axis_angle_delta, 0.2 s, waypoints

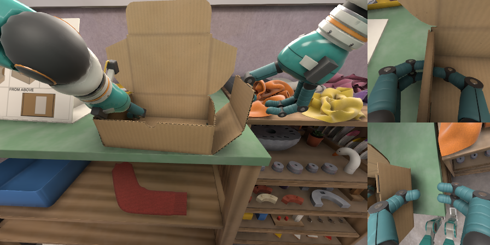R 489 -169 926, 44 30 -85, -11 -92 -39, 29, tips 0 -24 129, 12 23 131, -12 23 130. L 544 160 873, 72 4 -69, -6 -99 -11, 4, tips 0 14 129, 12 -8 132, -12 -7 131. Base. Head 0 29. Camera 198 0 1039, 88 0 -48, 0 -100 0

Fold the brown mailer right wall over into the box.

right position: 0.5 3.3 1.0; rotation: -0.12 -0.83 -0.54 2.3; thumb: 0.0 0.0 0.1; index: 0.0 0.0 0.0; middle: 0.0 0.0 0.0
left position: 0.0 0.1 -0.5; rotation: 0.07 -1.00 0.01 1.7; gripper: 0.0; thumb: 0.0 -1.2 -0.7; index: 0.0 1.2 -0.7; middle: 0.0 1.2 -0.7
